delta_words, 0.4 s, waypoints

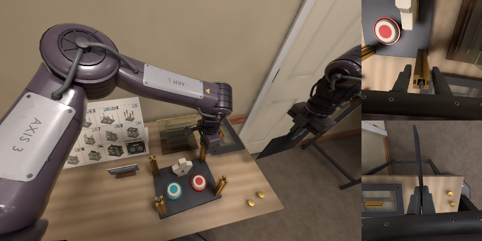R 428 413 319, 0 100 0, 29 0 -96, 2. L 101 491 318, 0 100 0, -29 0 96, 38. Base. Head 3 46. Camera 640, 0 72 70, 100 0 0

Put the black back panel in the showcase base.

R right 0 close 2 L left 4 up 87 away 5 tipaway 0 B500500500 E501500
